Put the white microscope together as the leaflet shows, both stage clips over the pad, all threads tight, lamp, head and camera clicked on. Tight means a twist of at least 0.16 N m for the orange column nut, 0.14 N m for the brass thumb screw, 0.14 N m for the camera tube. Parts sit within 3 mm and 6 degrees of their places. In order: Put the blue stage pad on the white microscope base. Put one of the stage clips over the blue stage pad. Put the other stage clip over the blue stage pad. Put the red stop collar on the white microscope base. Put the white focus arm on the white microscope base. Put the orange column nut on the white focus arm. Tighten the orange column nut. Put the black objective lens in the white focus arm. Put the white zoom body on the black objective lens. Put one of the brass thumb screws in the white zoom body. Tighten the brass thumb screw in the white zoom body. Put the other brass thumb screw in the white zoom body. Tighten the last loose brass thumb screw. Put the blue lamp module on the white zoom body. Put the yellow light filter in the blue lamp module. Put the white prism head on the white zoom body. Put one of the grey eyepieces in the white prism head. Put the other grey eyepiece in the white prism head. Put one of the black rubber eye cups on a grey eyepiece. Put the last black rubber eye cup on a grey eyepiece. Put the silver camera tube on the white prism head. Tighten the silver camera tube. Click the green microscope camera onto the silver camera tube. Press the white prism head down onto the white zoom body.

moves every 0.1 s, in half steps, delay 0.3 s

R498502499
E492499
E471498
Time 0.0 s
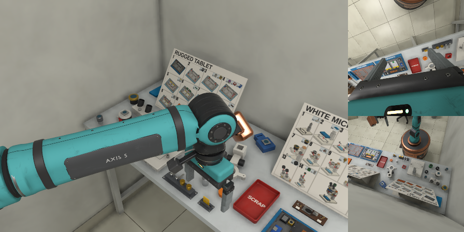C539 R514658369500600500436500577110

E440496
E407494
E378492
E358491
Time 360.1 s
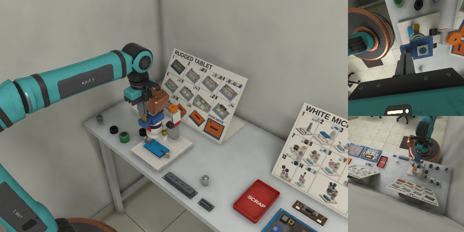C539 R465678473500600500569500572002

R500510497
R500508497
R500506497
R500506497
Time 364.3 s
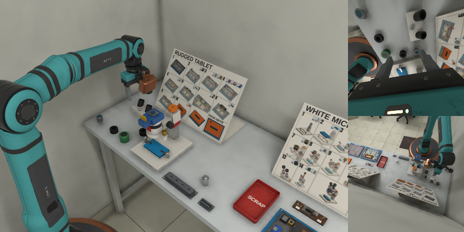C539 R452699534500600500575501566072

R502592541501502498500
R503582524
R502570513
R502550507
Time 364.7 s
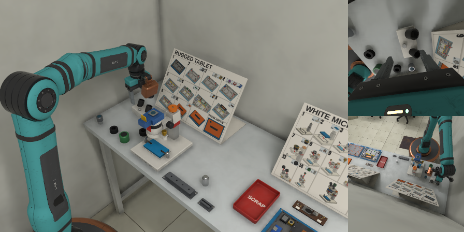C539 R453714546500600500576500565072

R500532503
R502518501
hold
R501502498
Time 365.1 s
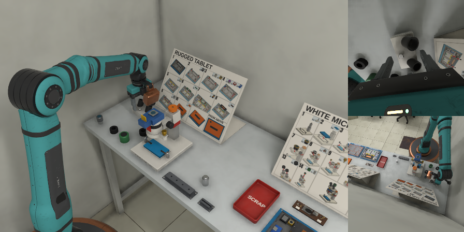C539 R453724548500600500577500564072

R500500497
R500500497
hold
hold
hold
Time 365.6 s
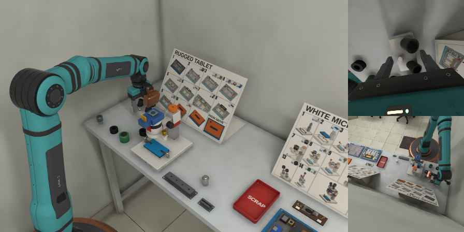C539 R453726548500600500577500564072

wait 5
R500510497502500501497
R500518497
R498524496
R498520496
R497514495
R498508496
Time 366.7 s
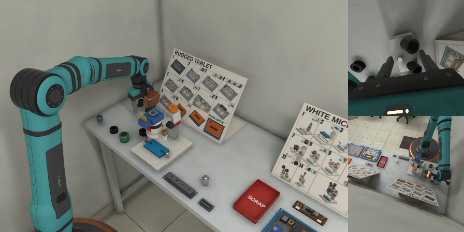C539 R453727548500600500577500564069

R500504497500500500503
hold
R501500498500500500496
hold
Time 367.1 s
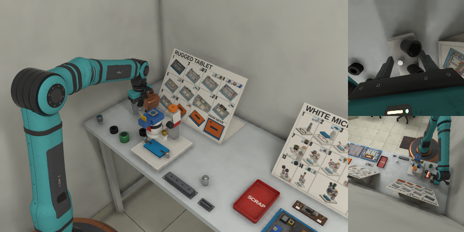C539 R453730548500600501577500564069

R500500497
hold
hold
hold
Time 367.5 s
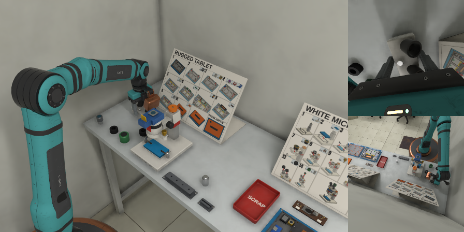C539 R453731548500600500577500564068

R500498497500500500460
R500498497500500500460
R500498497500500500460
R500498497500500500490
R500498497500500500490
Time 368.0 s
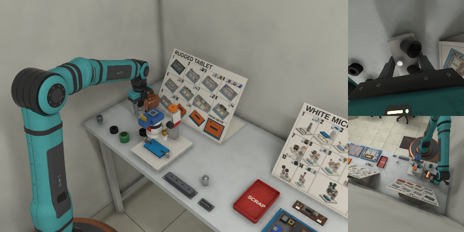C539 R453731548500600500577500564058

R500498497500500500490
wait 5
R500494497
R498490499
R498484499
R500470497
R499456494
R495430491
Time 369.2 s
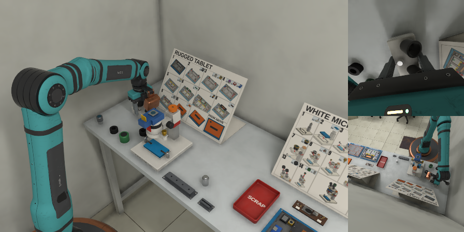C539 R453730548499600500577500564058

R493412486500496500500
R495396481500486500500
R499394476500474500500
R503410473500462500500
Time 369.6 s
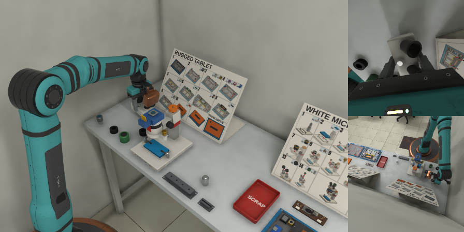C539 R453721547499600500576500565058

R502432472500456500500
R502450473500452500500
R503458475500452500500
R502460474502452499500
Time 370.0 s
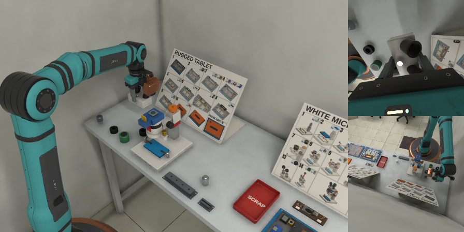C539 R453707544499600500566500575058

R500460472502452499500
R499458471502452499500
R499460472500452500500
R501460472500452500500
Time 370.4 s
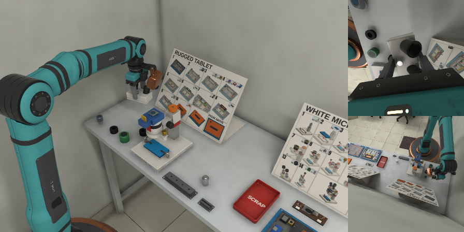C539 R453699539500600500539500592058

R500460471500450500500
R501460471500450500500
R501460472500452500500
R501460472500452500500
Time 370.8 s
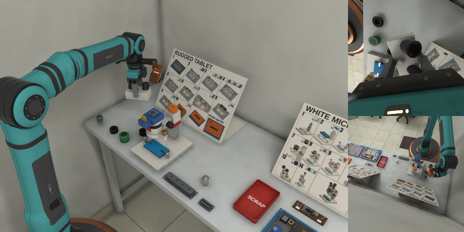C539 R453693535500600500512500599058

R501460472500452500500
R501460472500450500500
R501462472500452500500
R503462472500452500500
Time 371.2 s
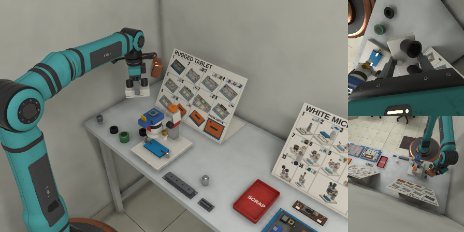C539 R453688531500600500487500599058

R503462472502452501500
R503462471500450500500
R503464470500450500500
R506470469500452500500
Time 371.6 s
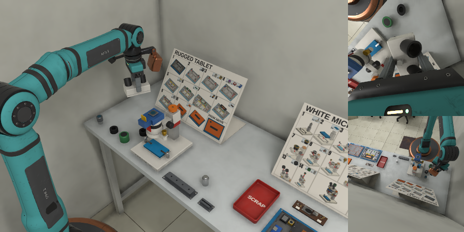C539 R454681527500600500456500590058

R510474468500452500500
R513478464500452500500
R514482464500452500500
R515484461500452500500
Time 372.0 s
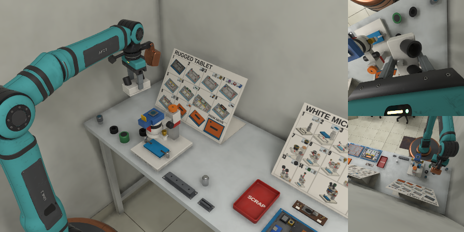C539 R454677523500600500435500576058

R515486462500452500500
R515488460502450499500
R515488460502450499500
R517488459500450500500
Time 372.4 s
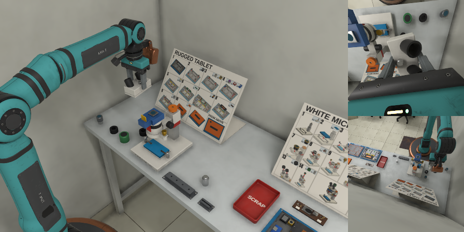C539 R457674517500600500417500555058

R516488461500452500500
R516488461500452500500
R516488460500452500500
R517486460500452500500
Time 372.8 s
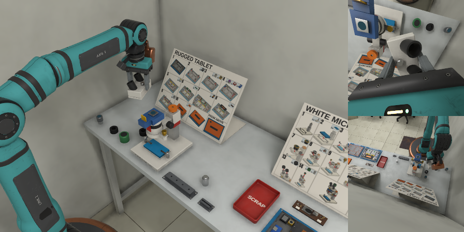C539 R459672511500600500404500529058

R518488462500452500500
R516488461500452500500
R515490462500450500500
R516490461500450500500
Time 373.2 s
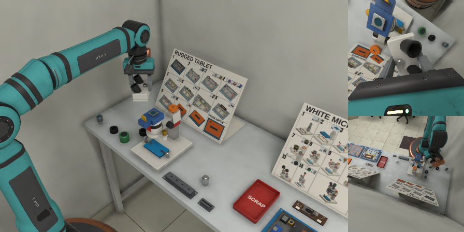C539 R462671504500600500400500498058

R514490462500454500500
R511490472500468500500
hold
hold
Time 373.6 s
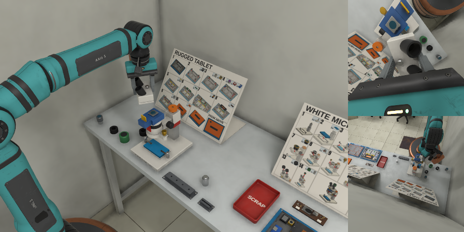C539 R465670499500600500404500473058

hold
hold
R504494484500484500500
R508492473500470500500
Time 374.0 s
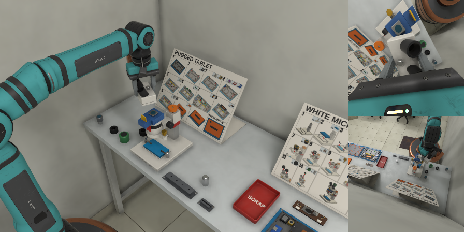C539 R466669497500600500407500463058

R511490468501464498500
R511492468501464498500
R514496467500468500500
R519502462500470500500
R525506457500474500500
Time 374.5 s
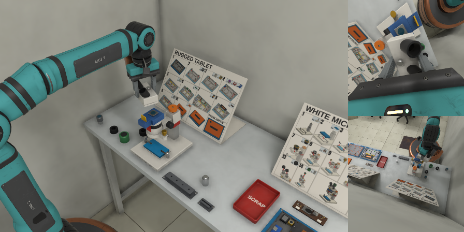C539 R467668493500600500414500449058

R527512451501476498500
R524522455501478498500
R520532462498484499500
R512534476499490499500
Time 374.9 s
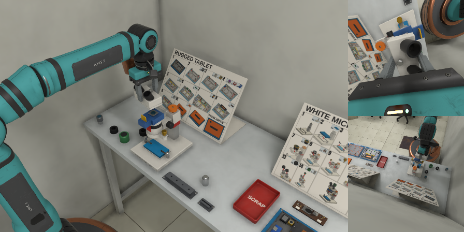C539 R470669488500600501423501437058

R506526489
R500516494
hold
R500502497
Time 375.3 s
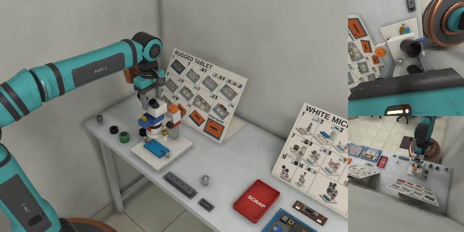C539 R473674482501600500430501429058

R499500499
hold
hold
hold
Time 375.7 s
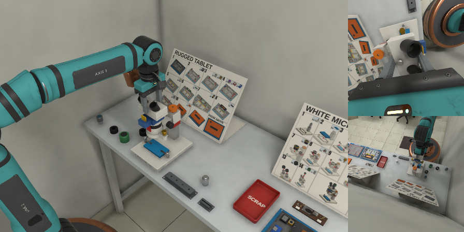C539 R473676482501600500430501428058

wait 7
R501498496
R501500496501498501500
hold
R500500497
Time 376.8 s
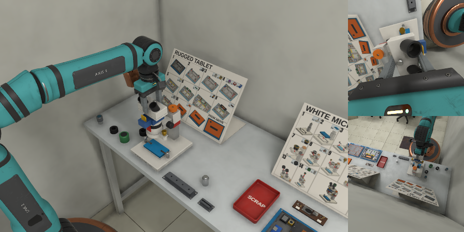C539 R473676482501600500430501428058

R500500497
hold
hold
hold
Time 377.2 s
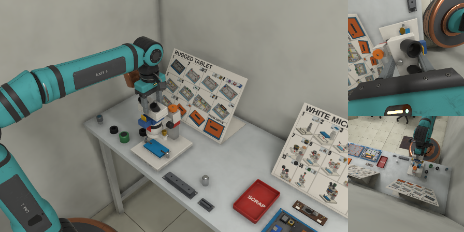C539 R473676482500600501431501428058

hold
hold
hold
hold
hold
R499498499
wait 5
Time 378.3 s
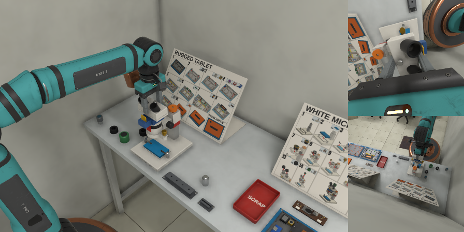C539 R473677482500600501431501428058

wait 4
R501498499
hold
R501500499
R500500497
R500502497501502499500
hold
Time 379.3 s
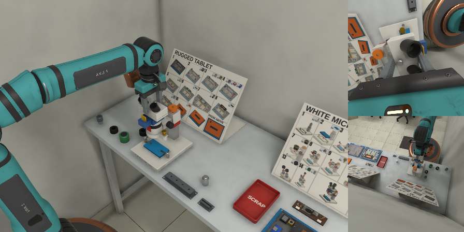C539 R473677482500600500431500428058

R499502499
hold
R500504497
hold
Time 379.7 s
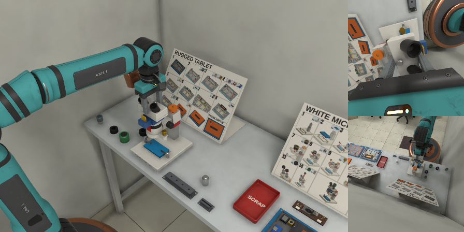C539 R473677482501600501430501428058

hold
hold
hold
hold
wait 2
